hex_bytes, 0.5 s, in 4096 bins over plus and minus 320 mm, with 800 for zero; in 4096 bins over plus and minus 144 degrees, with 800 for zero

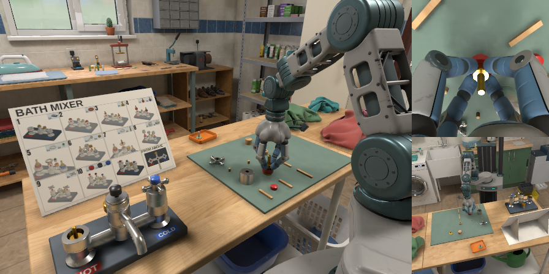R 220 426 737, 0 100 0, -74 0 -67, 18, tips 0 -18 156, 19 0 157, 0 19 157, -18 0 157. Base. Camera 478, 1 41 91, 100 -2 0

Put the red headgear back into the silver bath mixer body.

80180379B800800800FBA8007E381982880082280082682A7D7800827800800800
